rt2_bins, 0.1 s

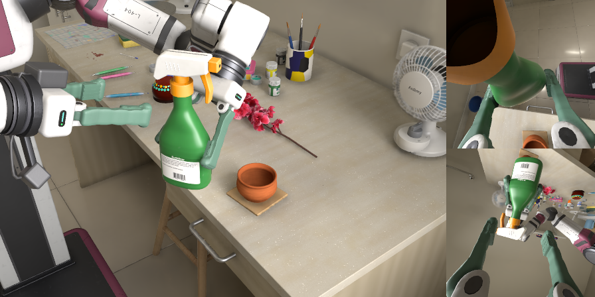R 511 129 334, -21 90 -37, -98 -22 0, 82. L 499 233 210, 20 -68 -70, -96 -28 0, 81. Camera 1023 -51 637, -67 45 -59, 56 83 -1

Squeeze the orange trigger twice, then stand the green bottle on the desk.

0 128 128 128 128 128 128 45 136 143 122 128 128 142 73
